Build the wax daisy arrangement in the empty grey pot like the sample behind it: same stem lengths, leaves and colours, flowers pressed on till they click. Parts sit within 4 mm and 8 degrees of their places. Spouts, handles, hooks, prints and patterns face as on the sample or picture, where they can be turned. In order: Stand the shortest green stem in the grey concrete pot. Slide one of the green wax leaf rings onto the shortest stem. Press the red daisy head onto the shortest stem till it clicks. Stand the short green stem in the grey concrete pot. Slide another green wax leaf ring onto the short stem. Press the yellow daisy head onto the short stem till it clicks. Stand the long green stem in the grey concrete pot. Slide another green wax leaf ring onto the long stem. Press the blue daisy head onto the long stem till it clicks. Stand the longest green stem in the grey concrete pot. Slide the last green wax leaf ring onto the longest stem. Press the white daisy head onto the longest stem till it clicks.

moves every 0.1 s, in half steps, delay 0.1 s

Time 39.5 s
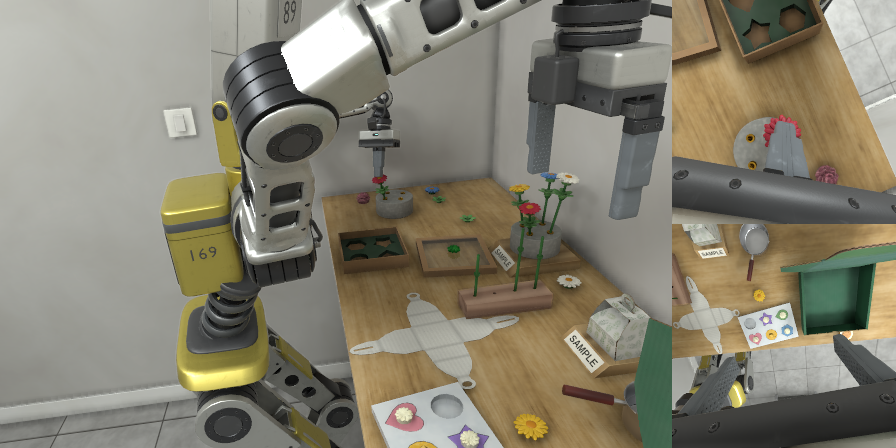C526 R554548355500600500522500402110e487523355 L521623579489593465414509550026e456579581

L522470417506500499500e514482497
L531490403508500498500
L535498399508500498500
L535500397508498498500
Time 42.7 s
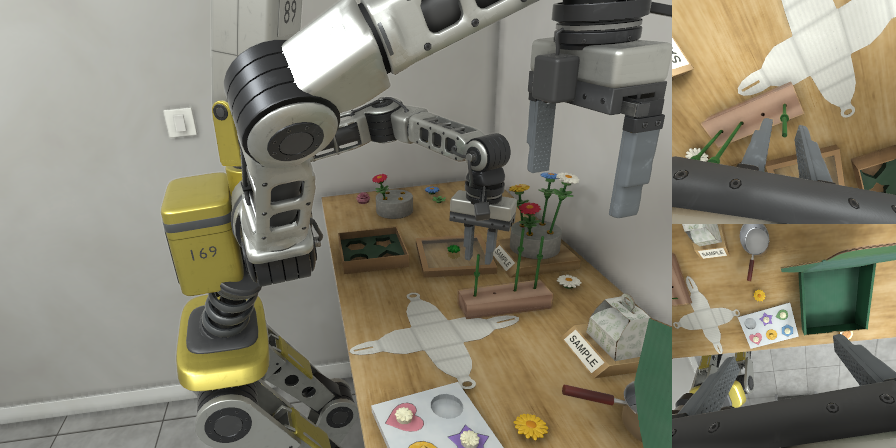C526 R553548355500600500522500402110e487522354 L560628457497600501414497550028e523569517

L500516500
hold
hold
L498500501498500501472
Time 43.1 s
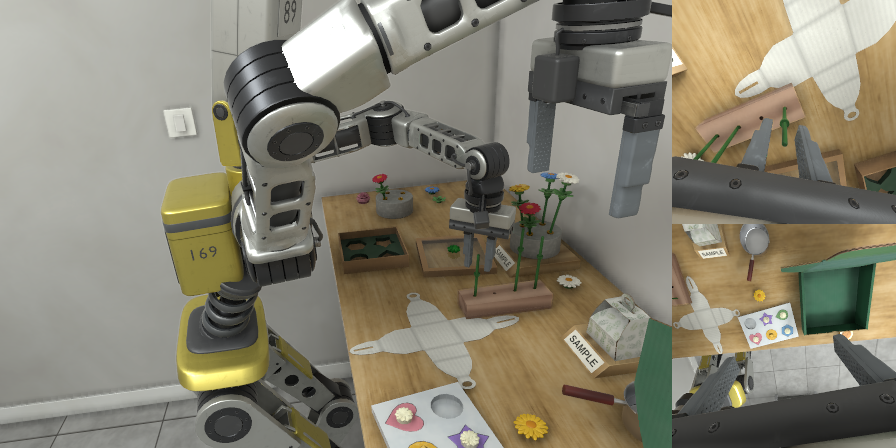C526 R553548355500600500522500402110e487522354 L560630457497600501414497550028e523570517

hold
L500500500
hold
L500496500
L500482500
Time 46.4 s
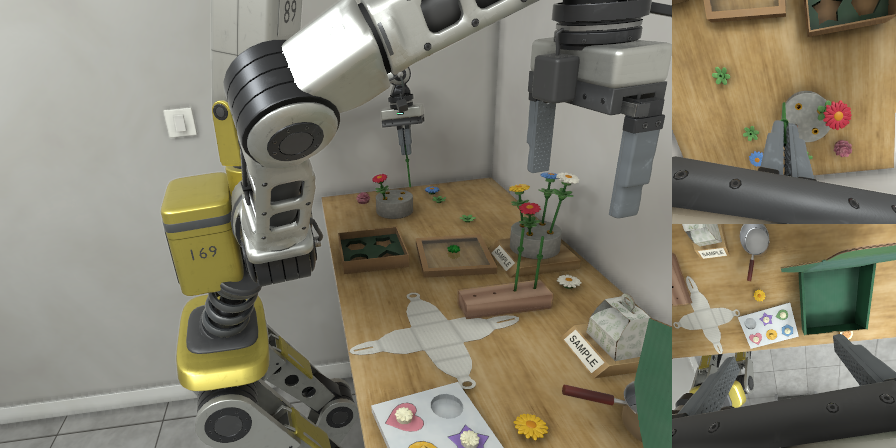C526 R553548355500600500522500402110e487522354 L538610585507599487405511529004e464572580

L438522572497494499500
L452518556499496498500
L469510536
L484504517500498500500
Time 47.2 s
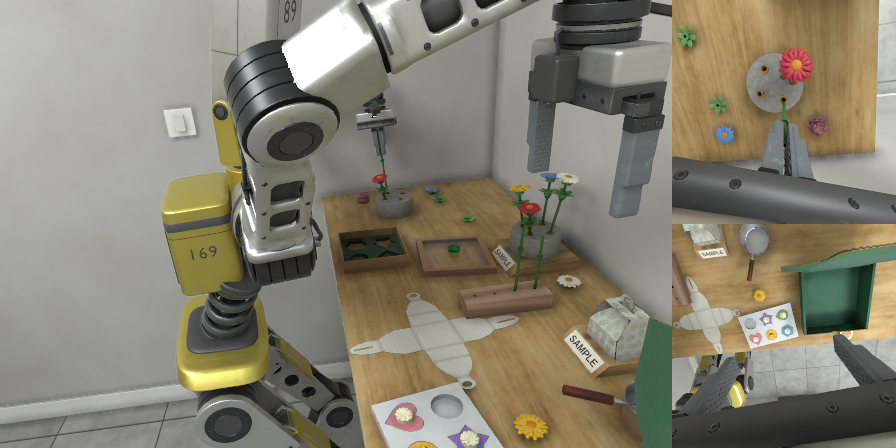C526 R553548355500600500522500402110e487522354 L525614600509598485404512525004e455575581

L503522496
L503522496498500501500
L501516497
L501514497
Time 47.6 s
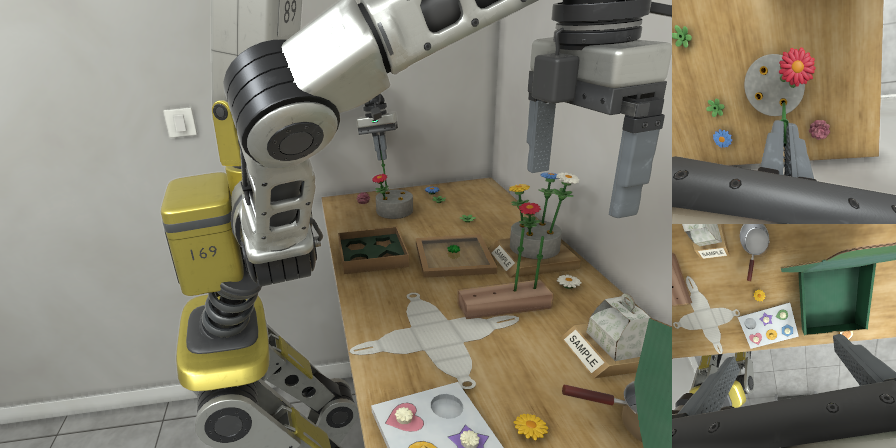C526 R553548355500600500522500402110e487522354 L526618599508598484404512525004e455576581

L501516497
L503524496
L503532496
L503534496
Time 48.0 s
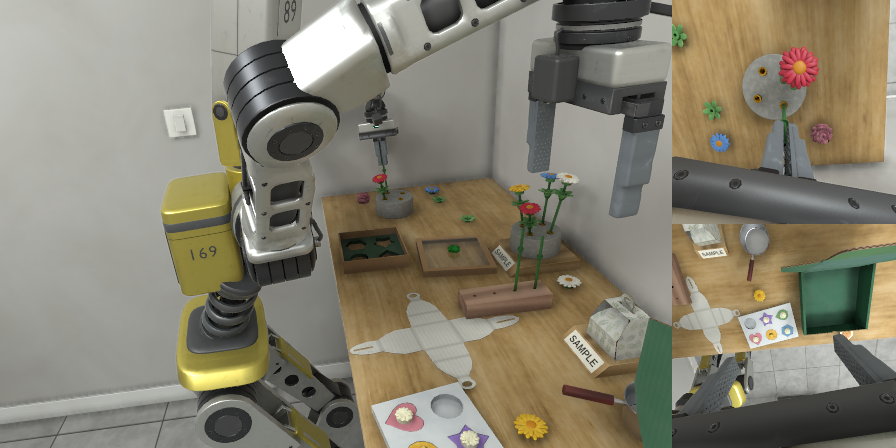C526 R553548355500600500522500402110e487522354 L526623599508598484404512525004e455577581

L503530496
L503520496
L501514497
hold
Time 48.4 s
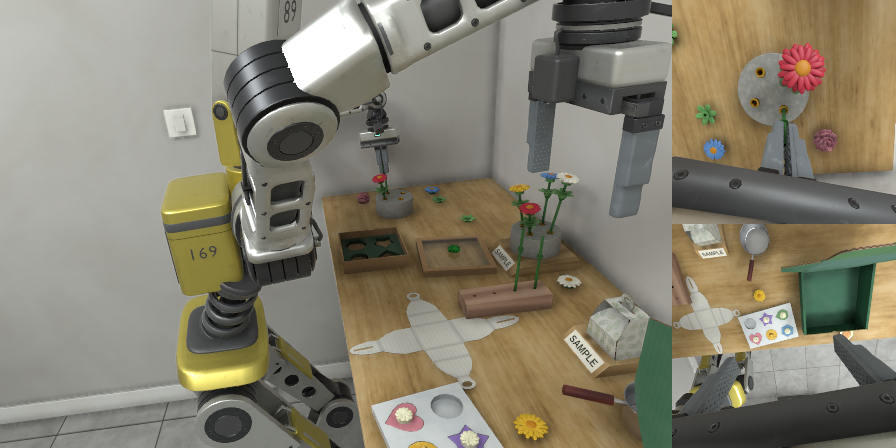C526 R553548355500600500522500402110e487522354 L527628598509598484404512525004e455578582

hold
hold
L500506500500502500518
hold
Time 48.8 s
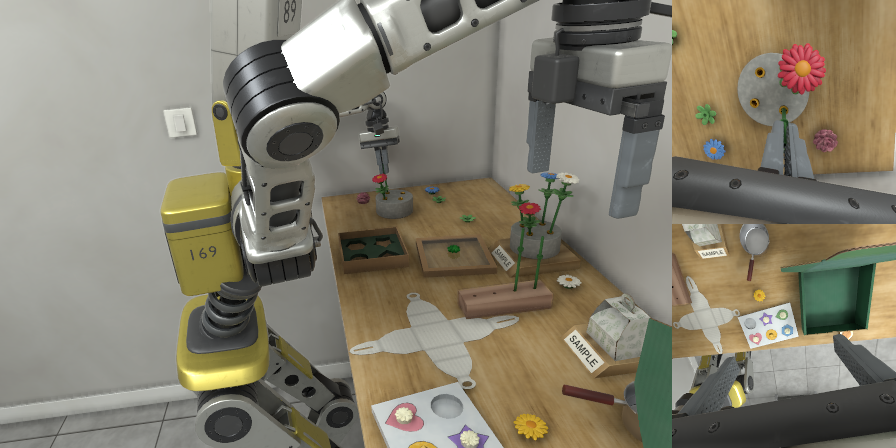C526 R553548355500600500522500402110e487522354 L527628598509598485404512525021e454579581

hold
hold
L500488500
L497472504
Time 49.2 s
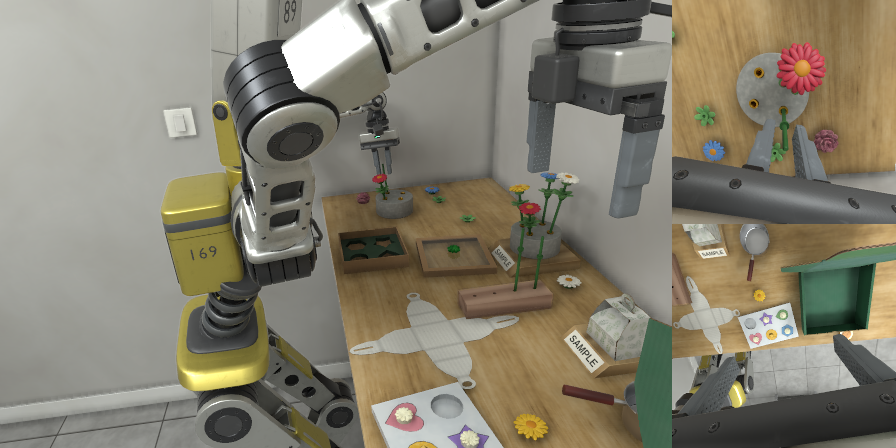C526 R553548355500600500522500402110e487522354 L526628598509598485404512525022e454578581

L499462512501492502500
L504462525502480504500
L510488537504464507527e528486497
L517528545505450511500e536490495
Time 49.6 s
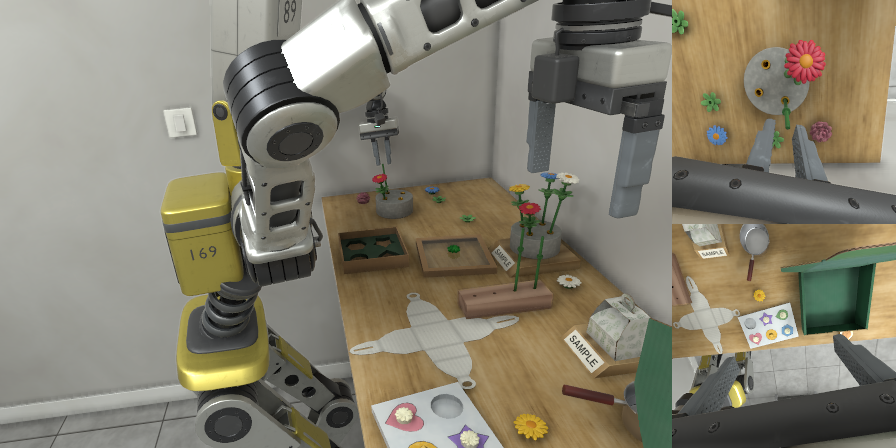C526 R553548355500600500522500402110e487522354 L527622603508599487401509511034e458576581

L520558548506442512500
L521568545508438512500
L520568544509438509500
L519568542509440509500
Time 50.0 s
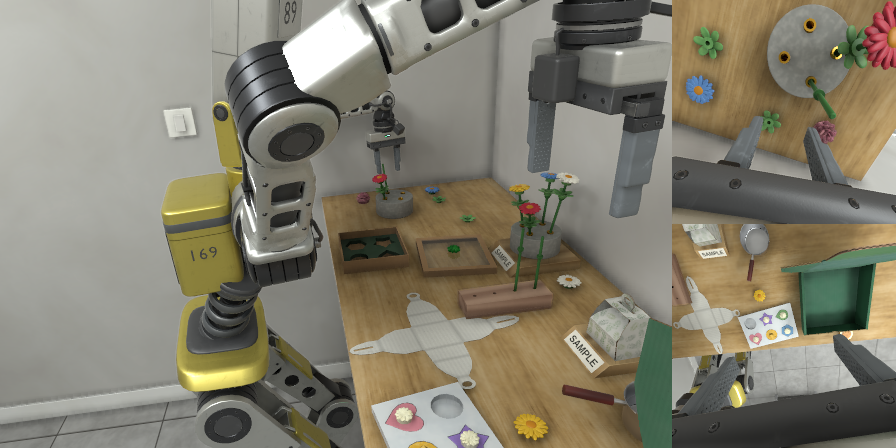C526 R553548355500600500522500402110e487523355 L532635613503600495406501466049e468578579

L516558535508448507500
L511542526507462505500
L506524515504478503500
L503510505
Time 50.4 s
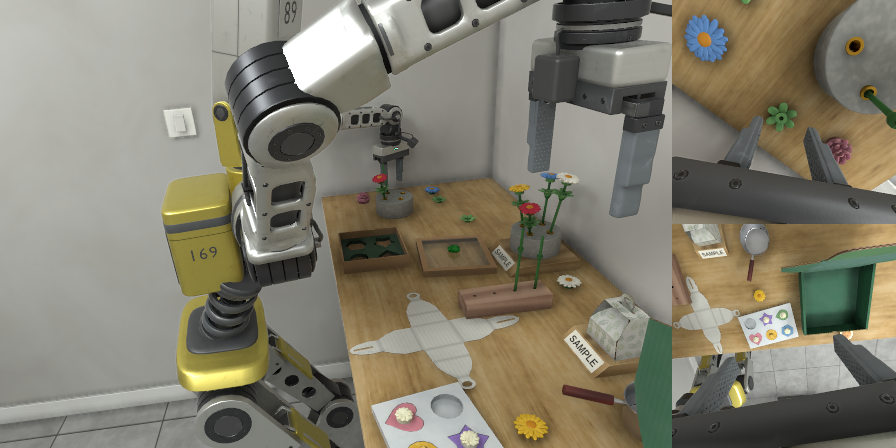C526 R553548355500600500522500402110e487523355 L534645619500600499420499440049e477581577

L501502502
hold
hold
L500510500
L498520501
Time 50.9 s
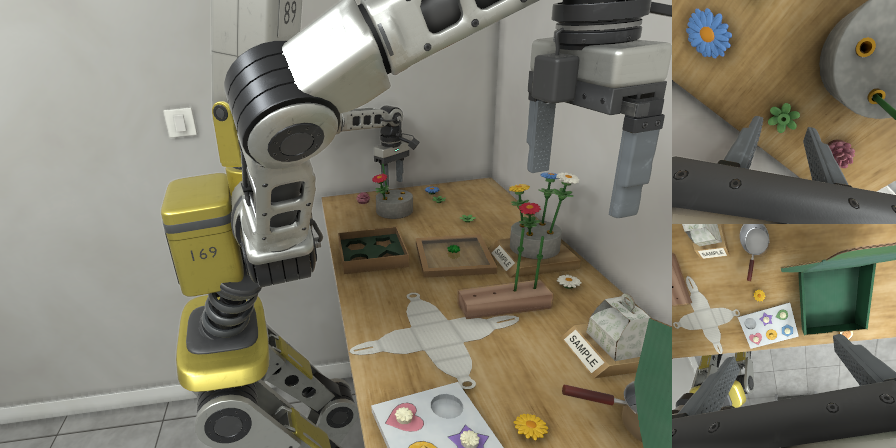C526 R553548355500600500522500402110e487523355 L534645619500600500420500440049e477582577

L498534501
L499542503
L500538500500498500500
L500528500
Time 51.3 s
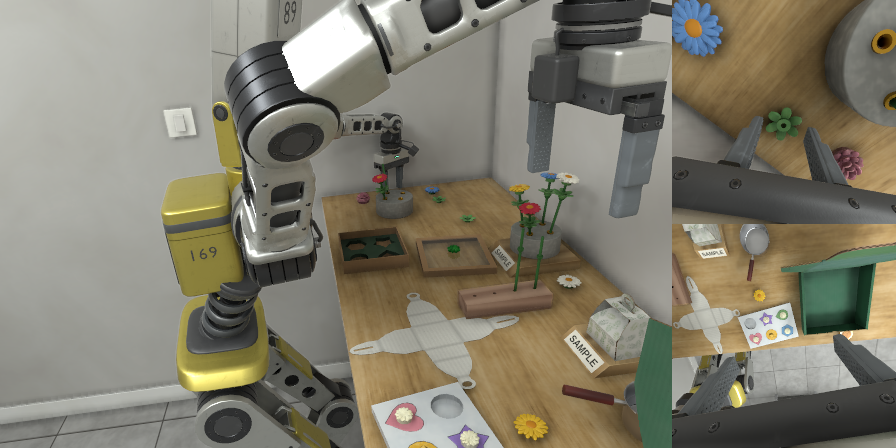C526 R553548355500600500522500402110e487523355 L534653620500600500420500440049e478585576

hold
L500504500
hold
L500500500500500500497
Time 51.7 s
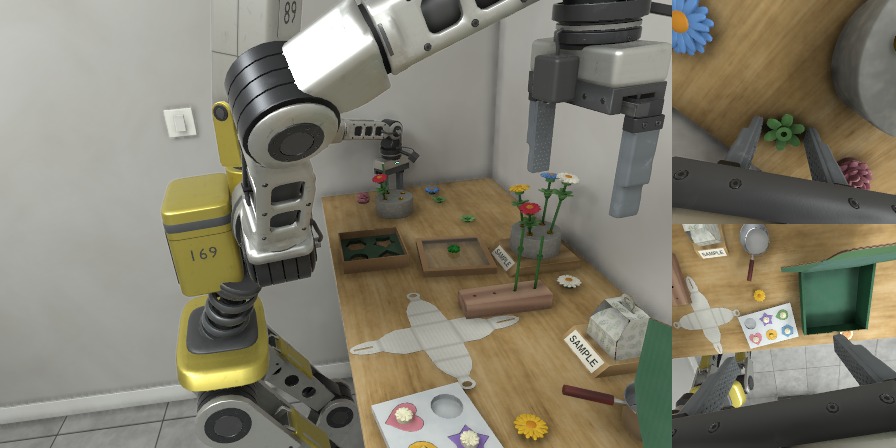C526 R553548355500600500522500402110e487523355 L534656619500600500421500439049e479586576

L498500501500500500496
hold
L500500500500500500497
hold
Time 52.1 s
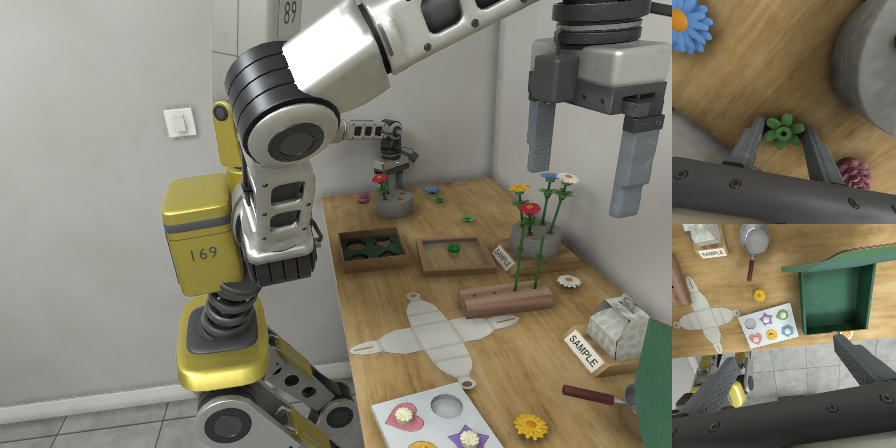C526 R553548355500600500522500402110e487523355 L534656619500600500421500439042e478586576

L500500500500500500497
hold
L500500500500500500497
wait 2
L500490500
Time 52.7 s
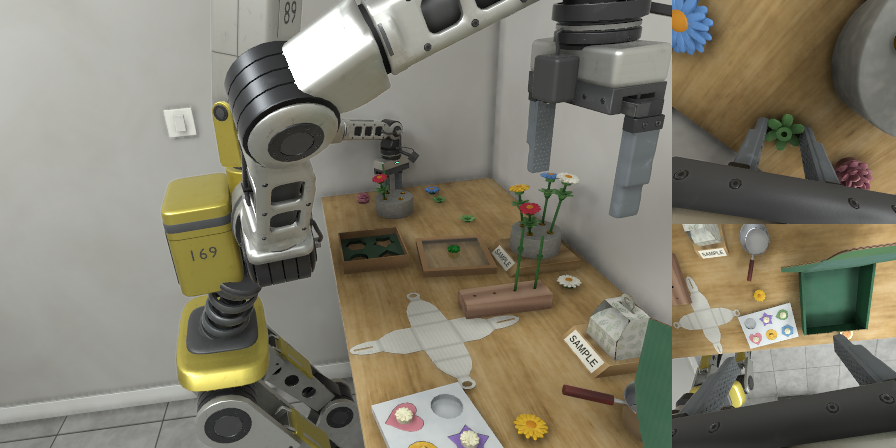C526 R553548355500600500522500402110e487523355 L534656619500600500421500439037e478586576

L500474500
L502450495499502498500
L502424483496504497500
L503408471494504496500
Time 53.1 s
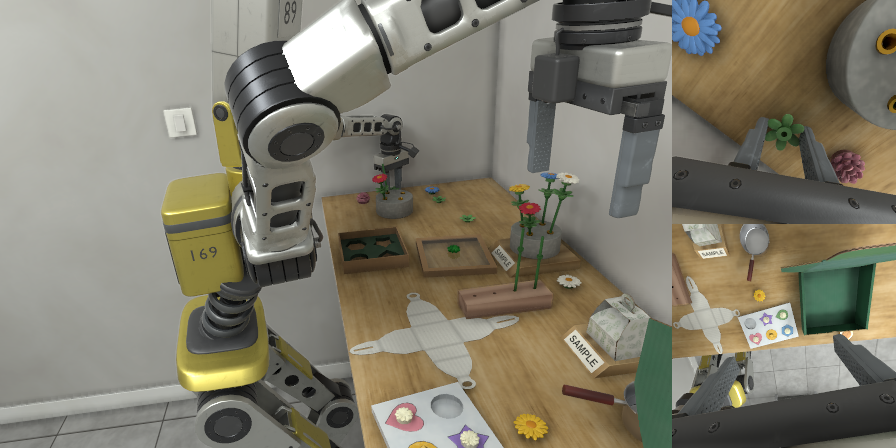C526 R553548355500600500522500402110e487523355 L534648618501600499420500440037e475582577

L504402464490506494500
L504400460489508492500
L501402459488506495500
L483412464487508493500
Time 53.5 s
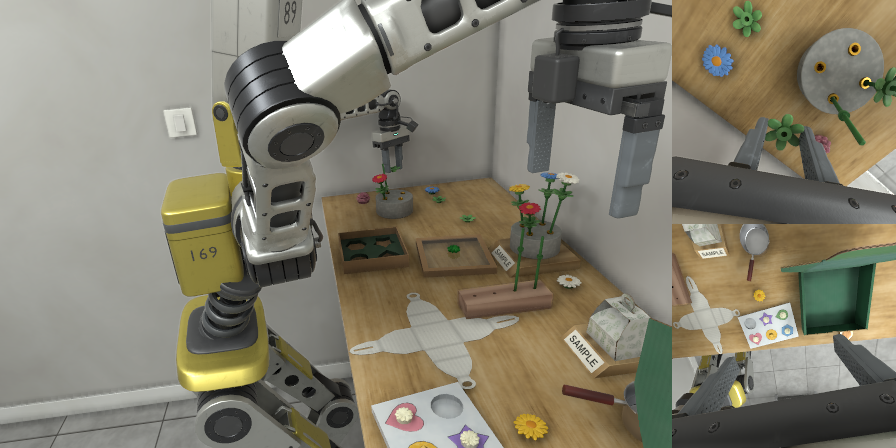C526 R553548355500600500522500402110e487523355 L535626611506600492417500444037e469575579

L455432469486508491500
L440458479487506493500
L447482489491506496500
L467498497
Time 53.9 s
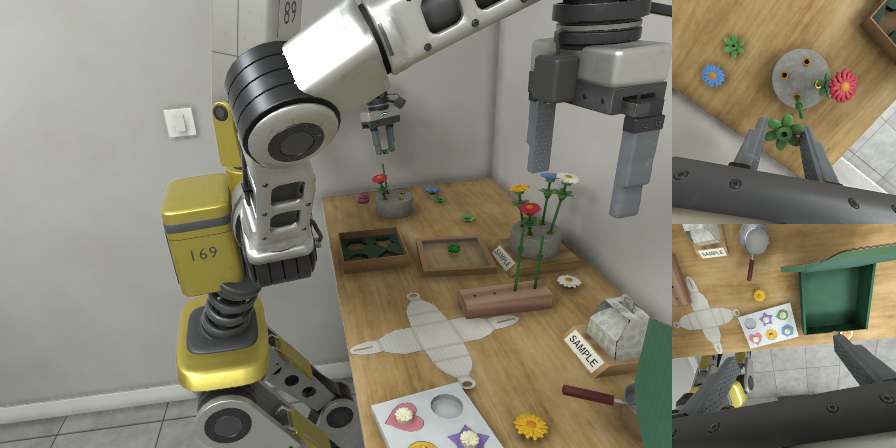C526 R553548355500600500522500402110e487523355 L526613605510598483415500448037e457575581

L486502498
hold
hold
hold
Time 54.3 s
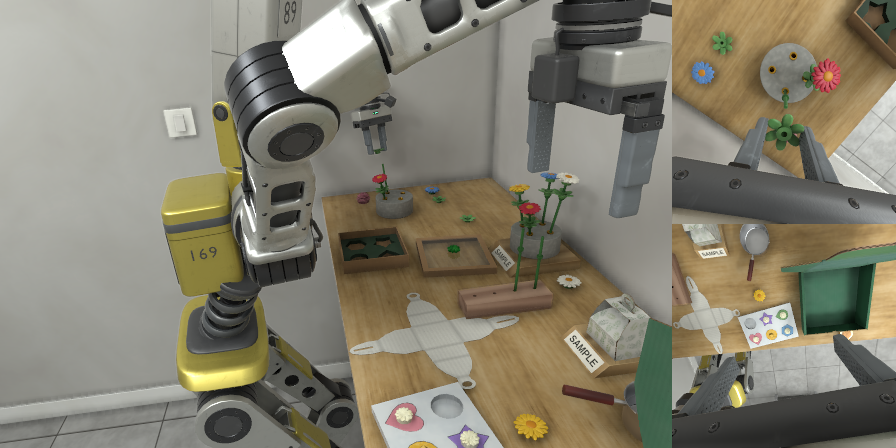C526 R553548355500600500522500402110e487523355 L523613604510598482414500449037e455575581

L505508493
L511516486
L511520483499500498500
L511522483
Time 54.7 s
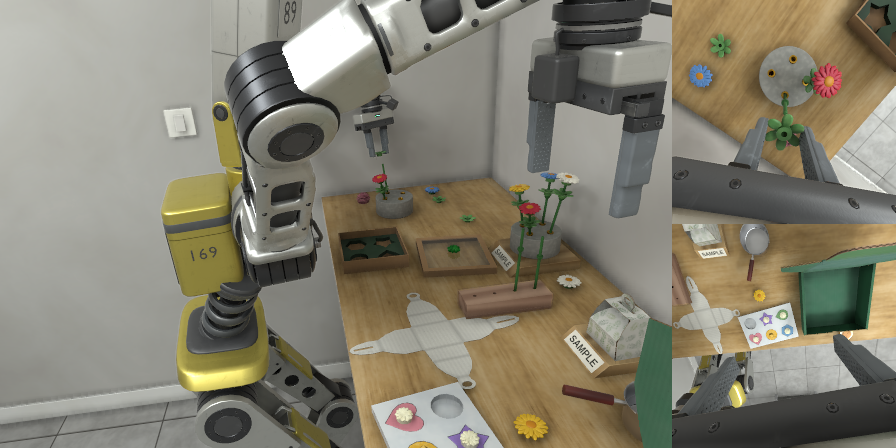C526 R553548355500600500522500402110e487523355 L524616602511598482414500449037e455576581

L507520487
L504518494
L501514497
L501512497
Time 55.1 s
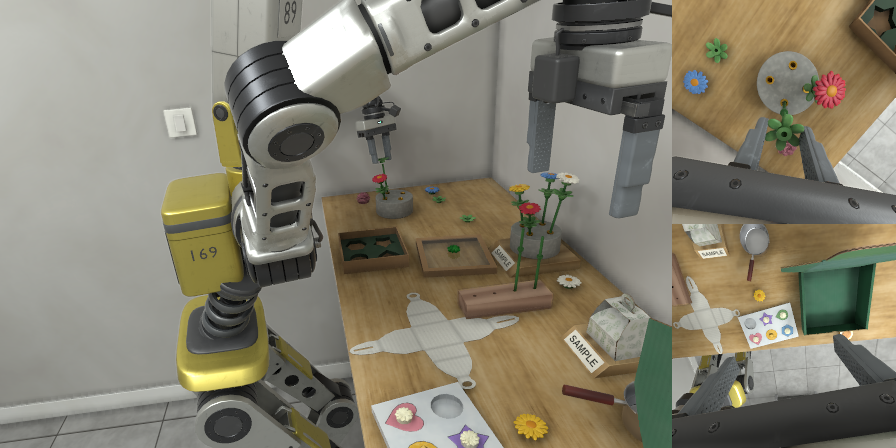C526 R553548355500600500522500402110e487523355 L525620600511598482414500449037e454577581

L503516496e500496500
L503522496
L504528495
L502534495
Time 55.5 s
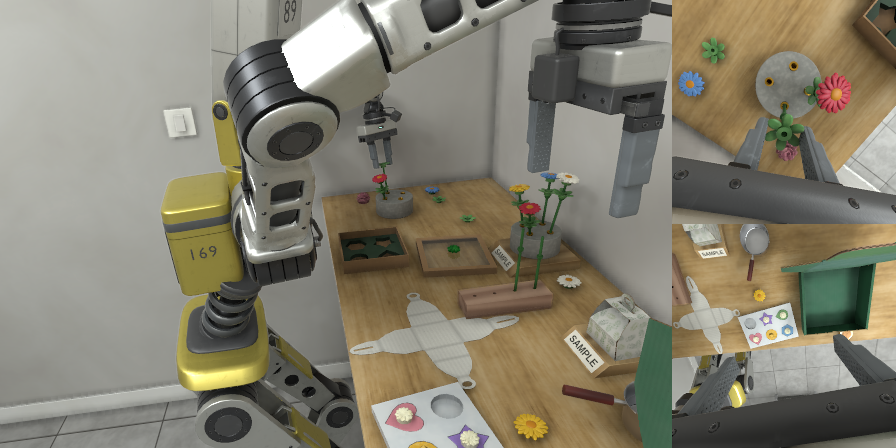C526 R553548355500600500522500402110e487522354 L526625599511598482414500449037e454577581

L504532494
L502526495
L503520496
L502514499
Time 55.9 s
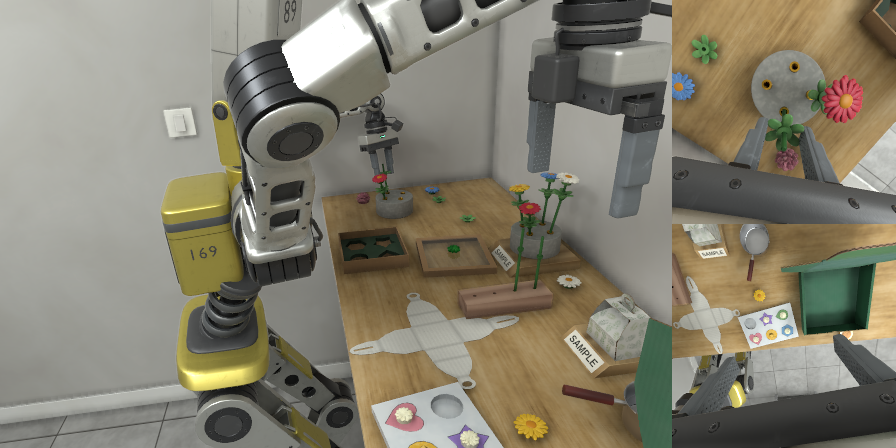C526 R553548355500600500522500402110e487522354 L527631598511598482414500449037e454578582

hold
hold
L500504500498500501512
hold
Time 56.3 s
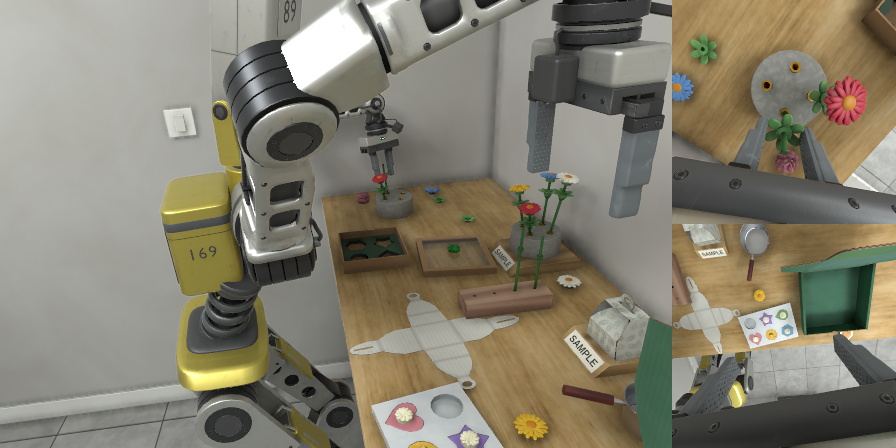C526 R553548355500600500522500402110e487522354 L527631598511598481414500449046e454578582

hold
hold
L498490501
L497476504
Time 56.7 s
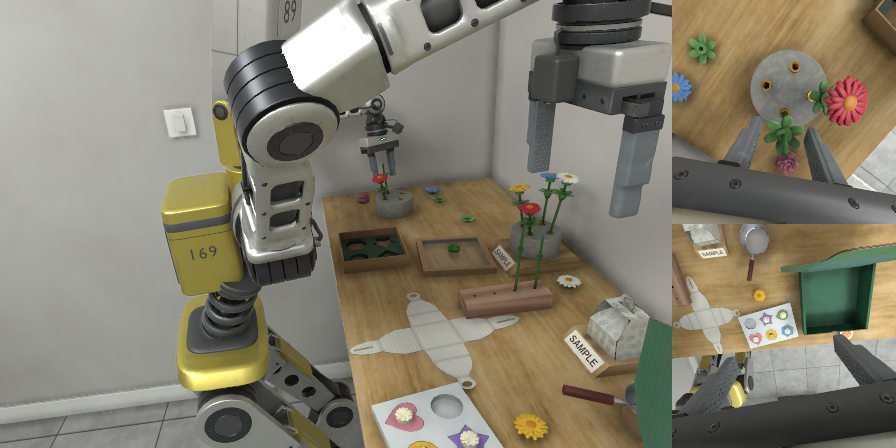C526 R553548355500600500522500402110e487522354 L527631598511598481414500449049e454578582

L496452506
L496426506502496499500
L503432480502488499511
L517466437502478499500
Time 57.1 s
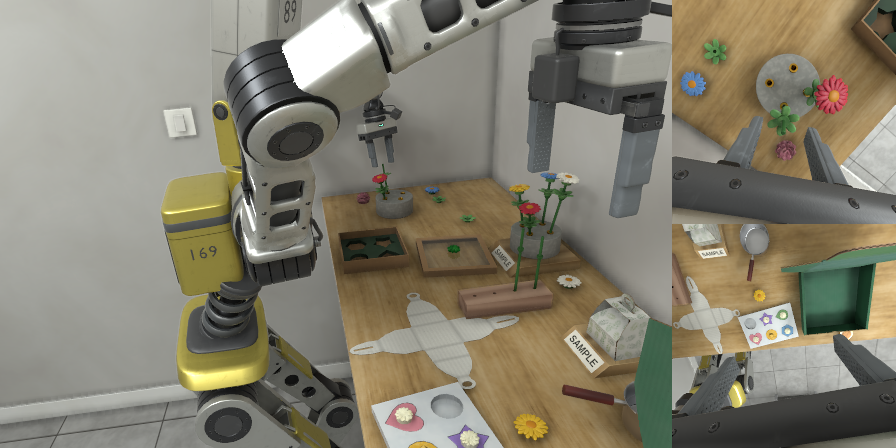C526 R553548355500600500522500402110e487522354 L526618597512598482416501446058e453576581

L528492411502470499500
L533502402500466500500
L532502400500466500500
L532502400501466497500e513490498
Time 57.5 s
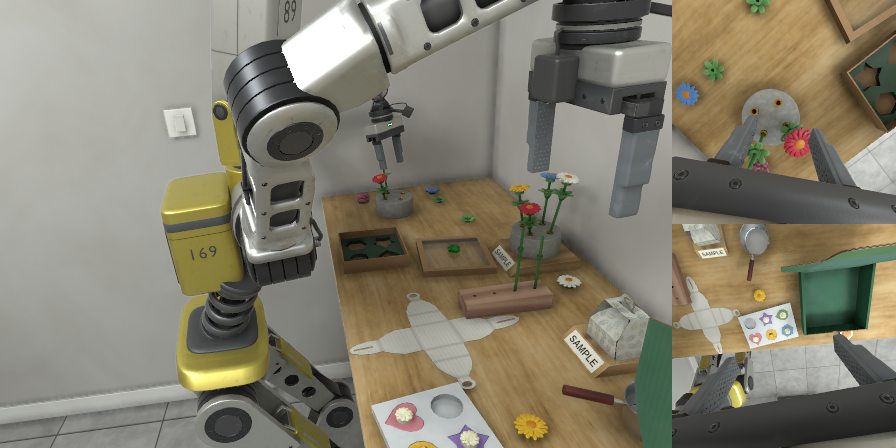C526 R553548355500600500522500402110e487522354 L533617577516598487431502427060e453576581

L533502402501466497500
L533502402499466498500
L530506401499466498500
L531508403501464497500
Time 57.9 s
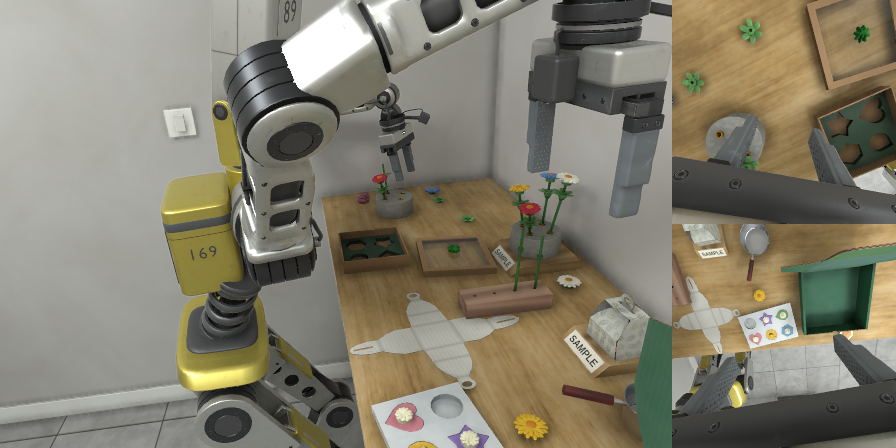C526 R553548355500600500522500402110e487522354 L540618555521598493452504412060e460574581

L531512403498464496500
L531516403497466495500e562480481
L532520405497466495500e569478476
L532522405499466494500e577486470
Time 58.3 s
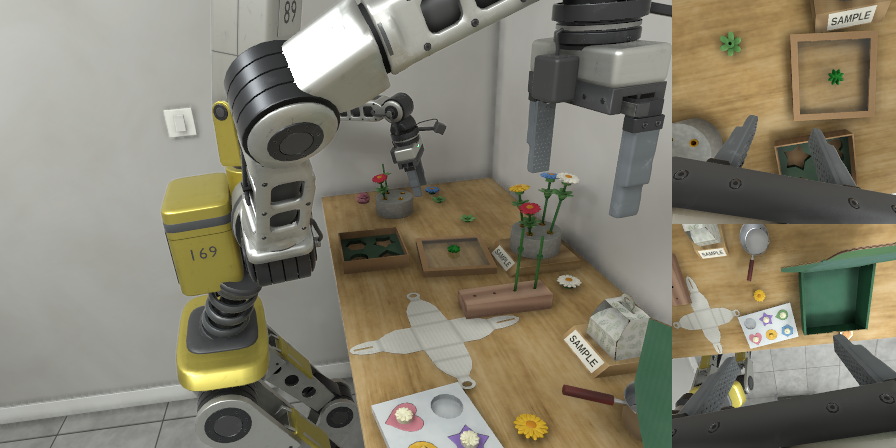C526 R553548355500600500522500402110e487522355 L547621534525597498476504403060e474570577

L530526406497466495500
L530526406496466493500
L531526408496466493500
L530526406496466493500
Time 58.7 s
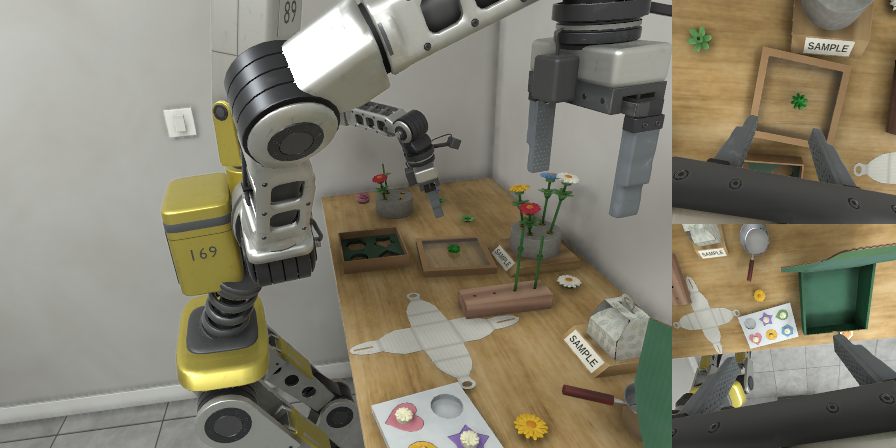C526 R553548355500600500522500402110e487522355 L554627514529596503501503400060e492569567

L531526408497466495500
L530526410499468494500
L523522423499474494500e560502433
L516516444497480495500e540500450
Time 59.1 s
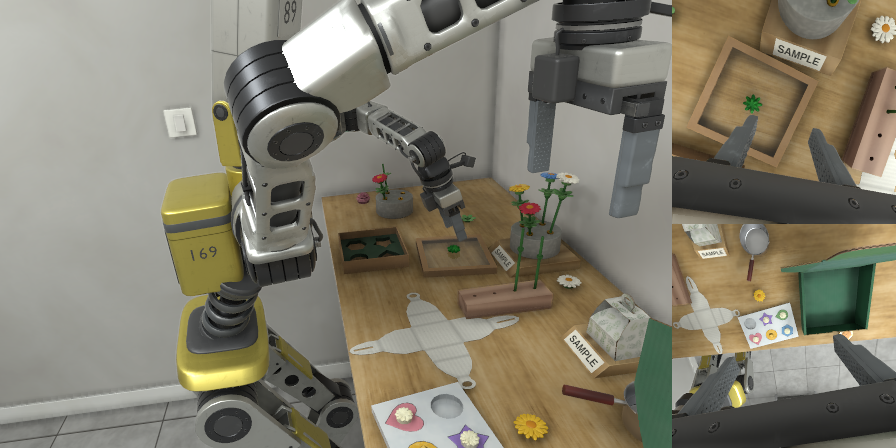C526 R554548355500600500522500402110e487522354 L560633494532594509524501403060e508570552

L509508470498488496500
L503502489
L501500497
hold
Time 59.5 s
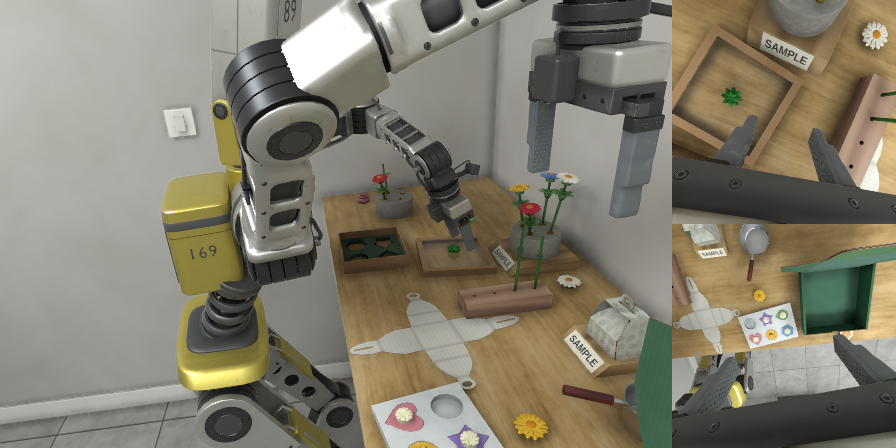C526 R553548355500600500522500402110e487522354 L561634490533594510529500404060e511570548

hold
B499500497
B498500487
B497500473
R498500496 B496500459
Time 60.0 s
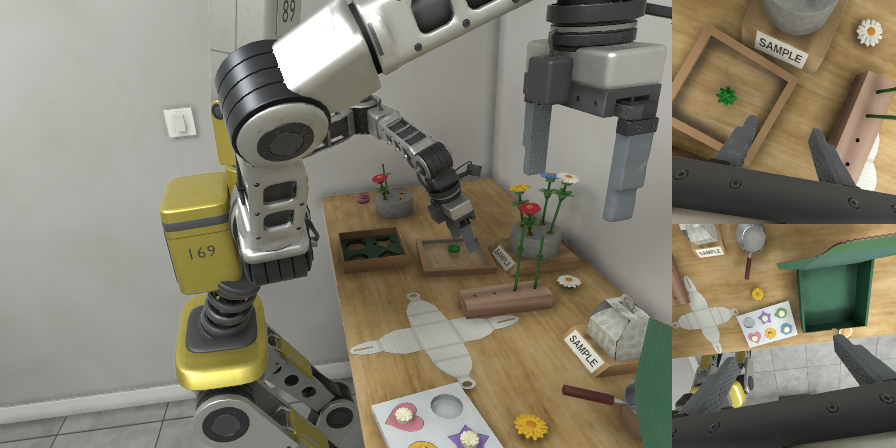C526 R549548351500600500518500402110e483522353 L562634486533594509525500403060e514570546

L501500497 B495500447
B494500438
R497500499 B493501431
B492501427
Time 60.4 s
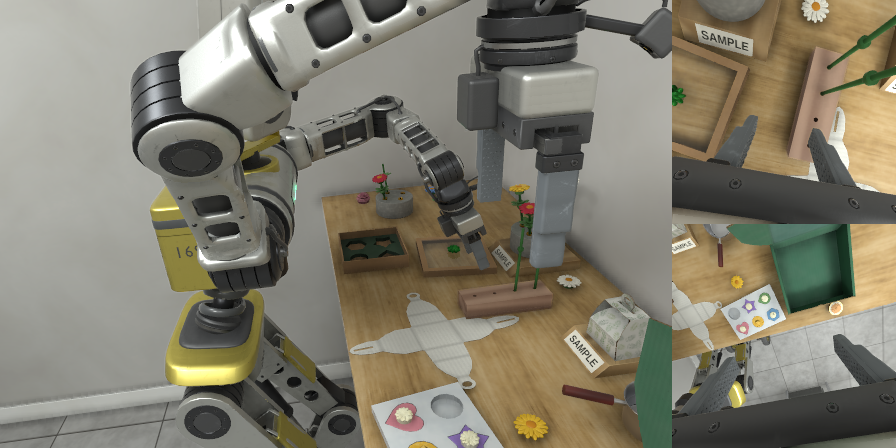C526 R527548334500600500500500400110e462522348 L564634464534594503507500400060e528570532

B492501427
B492500429
L500500500 B493500433
B494500441
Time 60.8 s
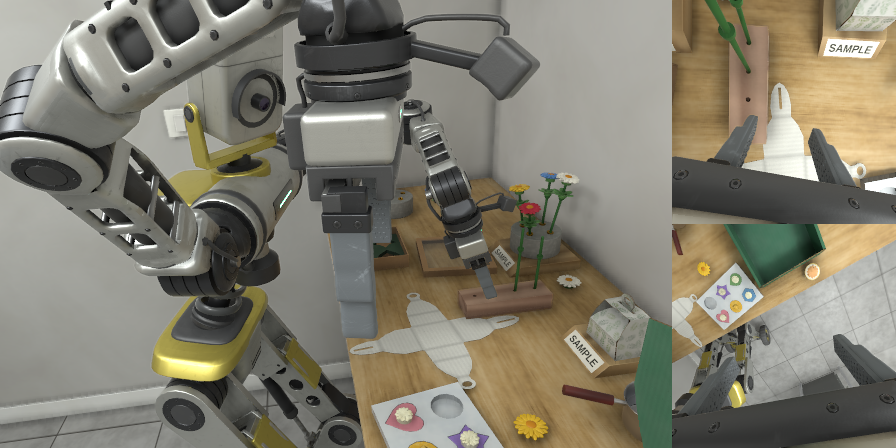C526 R496548320500600500478500402110e436522347 L561634439534594495486500401060e540570512

B495500451
L501500502 B496500463
R503500501 B498501477
L501500502 B499501491
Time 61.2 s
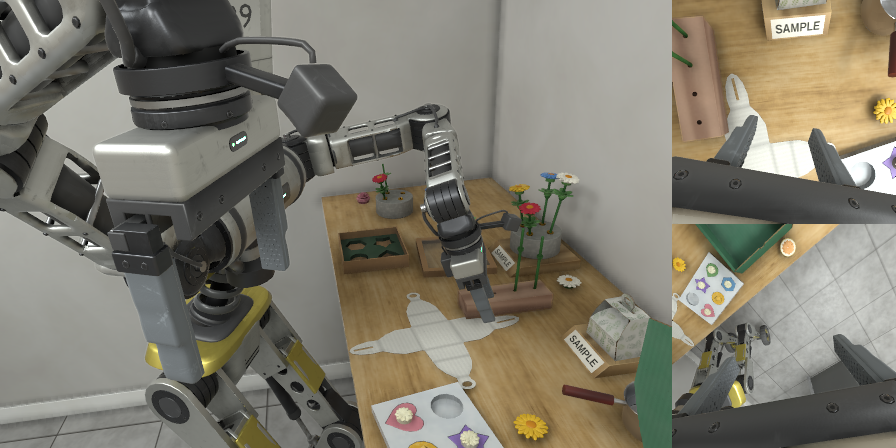C526 R479548315500600500467500406110e422522349 L557633425533594491474500403060e546570501

R505500502 L502500504
L501500502
hold
hold
hold
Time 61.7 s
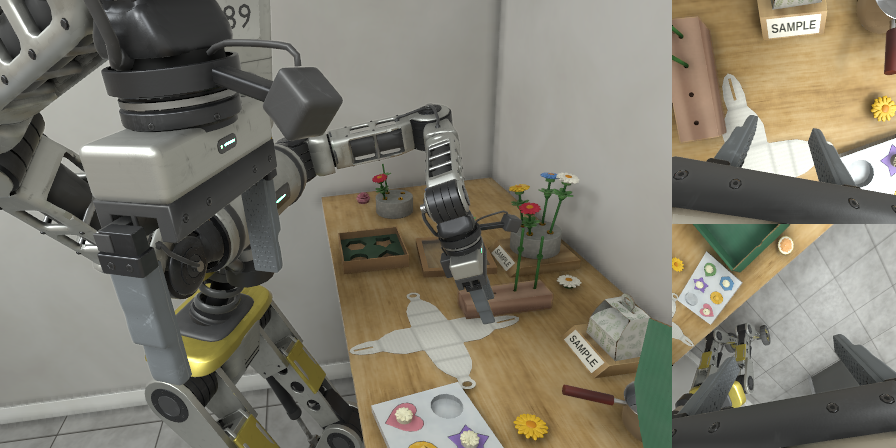C526 R479548315500600500467500406110e422522350 L557633426533594491474500403060e546570502

L502500486
L503502467
L504504442
L506506420
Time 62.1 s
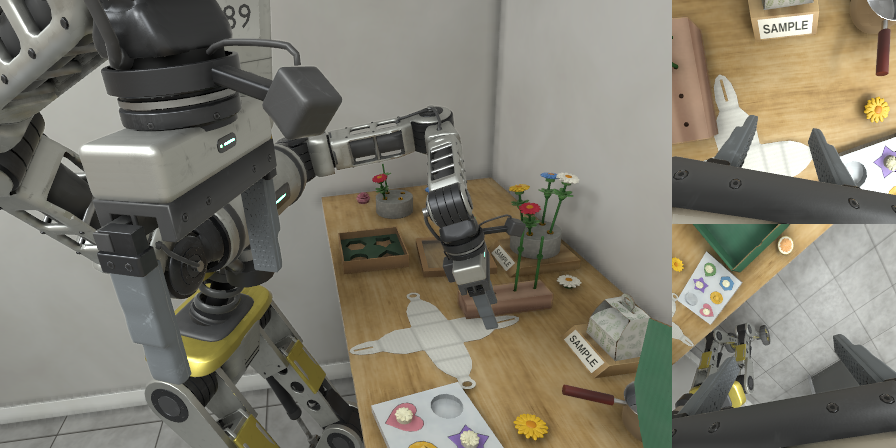C526 R479548315500600500467500406110e422522350 L558634419533594491474500403060e546571495

L506510407
L507516404
L507522404
L508526406
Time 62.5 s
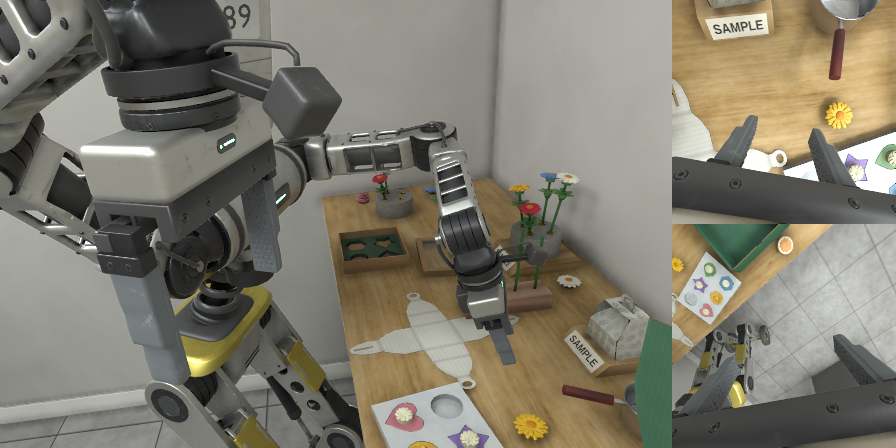C526 R479548315500600500467500406110e422522350 L559637399533594492474501403060e542575474

L507530409
L507532418
L505526439
L504516460
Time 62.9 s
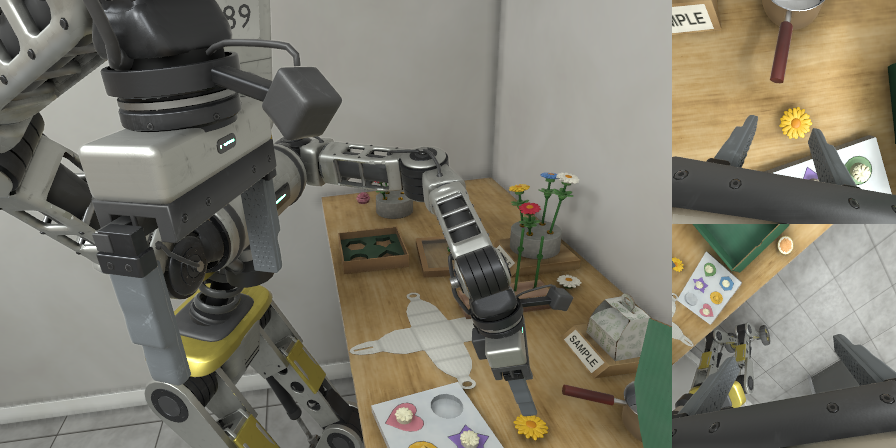C526 R479548315500600500467500406110e422522350 L561644381533594492474501403060e533581457

L503508480
hold
hold
hold
hold
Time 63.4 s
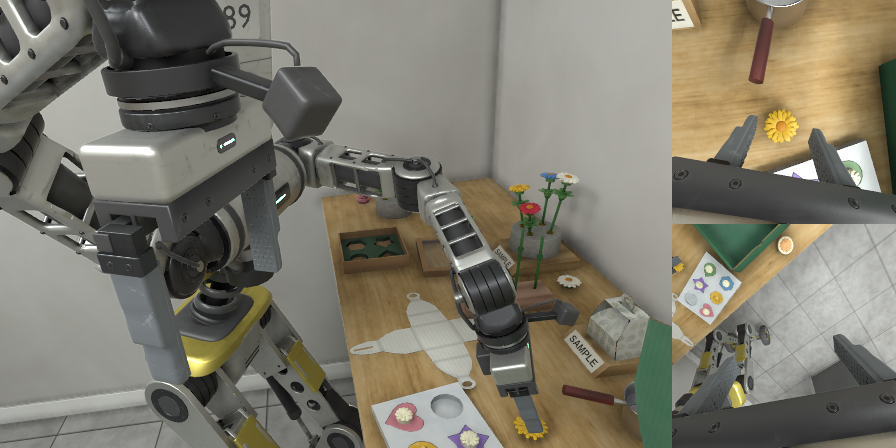C526 R479548315500600500467500406110e422522350 L561645379533594491474500404060e531583454

L502510499
L502522499
L500536500
L501542502
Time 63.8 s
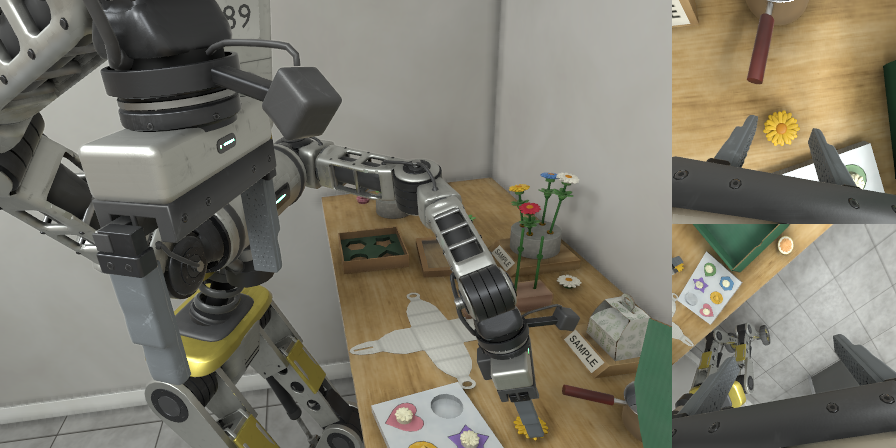C526 R479548315500600500467500406110e422522350 L561649379533594491474500403060e531585454

L501536502
L500526500
L500514500
L500506500498500501482
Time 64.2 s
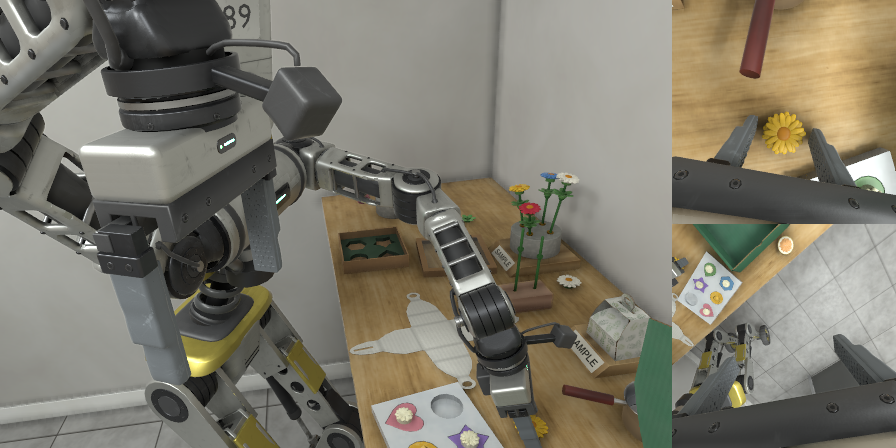C526 R479548315500600500467500406110e422522350 L561655379533594491474500404060e530588453

L500500500
L500498500500500500500
hold
L500498500
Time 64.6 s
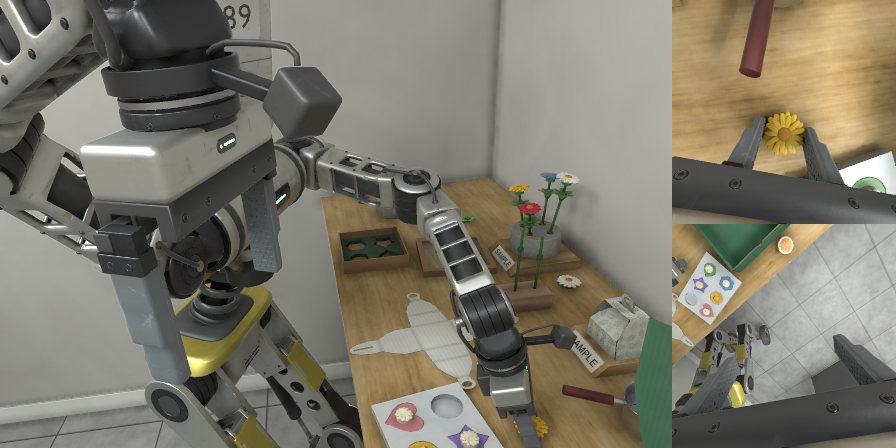C526 R479548315500600500467500406110e422522350 L561655379533594491474500403044e530588453

L501482502
L500464509500498500500
L500452538497486504500
L498450571496472506500
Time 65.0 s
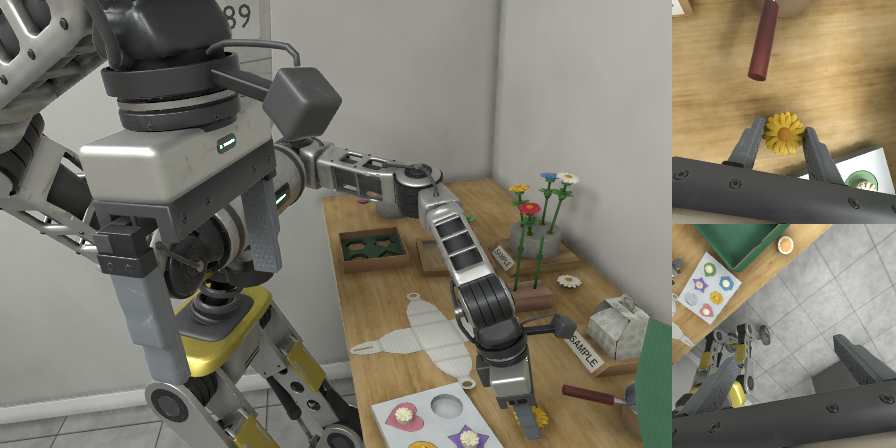C526 R479549315500600500467500406110e422522350 L561648383533594492478499403044e534584458

L498454593496462509500
L497462603494460510500
L497466607494458510500
L495466608497456511500e526470595
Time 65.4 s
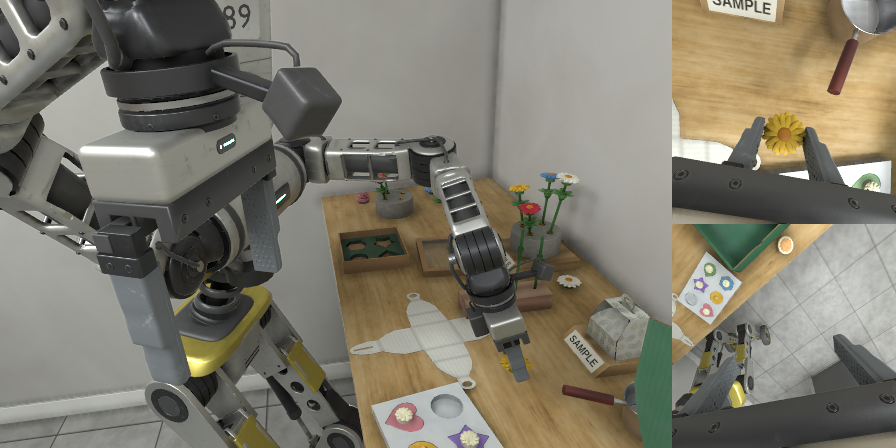C526 R479548315500600500467500406110e422522349 L561639404528596496507494400044e543577477

L495466608497456511500
L497466607497458511500
L497466607495458512500
L496466606494458510500
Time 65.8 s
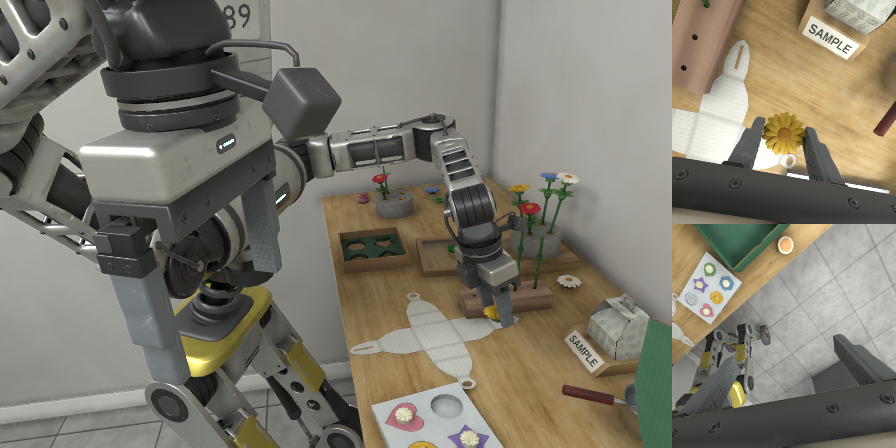C526 R479548315500600500467500406110e422522349 L560632427522598500538491408044e546573499

L496466606496458509500
L497468607497456511500
L500470610498456510500
L504472608497458508500
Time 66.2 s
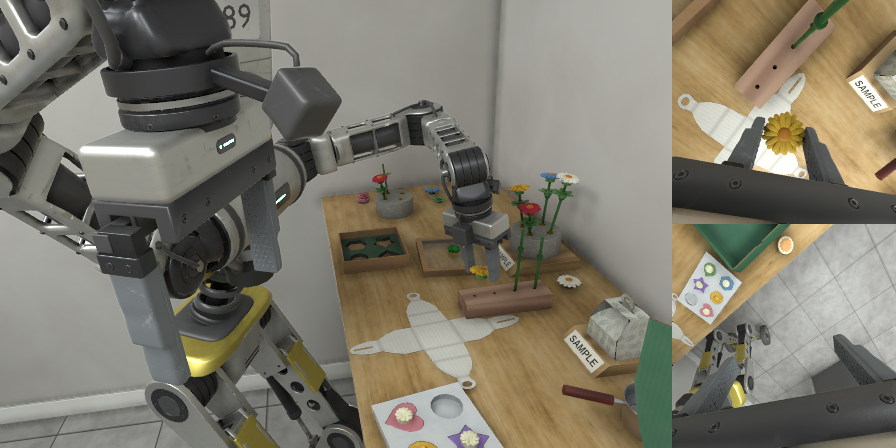C526 R479548315500600500467500406110e422522349 L559625450515599502565492425044e543571520

L510476607499456507500
L516478609502456508500e461492581
L519480607504458507500
L522484608503458505500
